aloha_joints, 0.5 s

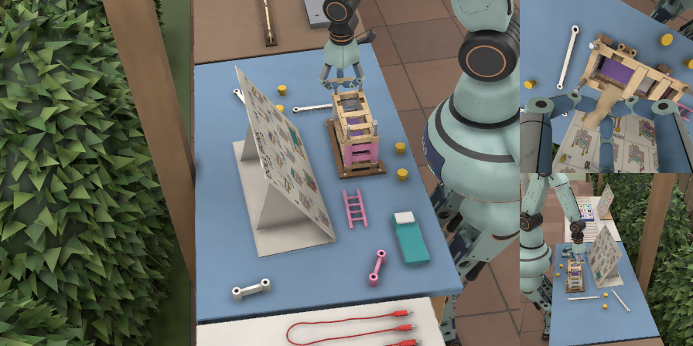R joints 32 15 136 -2 23 -114, 276 -196 189, 0 -7 -100, 10 99 -7, 20, tips 0 -23 132, 11 9 131, -15 9 132. Torso joints 308. Base. Camera 497 1050 1164, 1 -70 -71, -99 8 -10
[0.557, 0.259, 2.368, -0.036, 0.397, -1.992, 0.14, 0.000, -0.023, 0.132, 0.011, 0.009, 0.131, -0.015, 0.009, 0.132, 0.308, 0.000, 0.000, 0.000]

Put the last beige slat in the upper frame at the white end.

[0.604, 0.412, 2.451, -0.088, 0.154, -2.086, 0.03, 0.000, -0.016, 0.129, 0.007, 0.005, 0.128, -0.011, 0.006, 0.129, 0.308, 0.000, 0.000, 0.000]
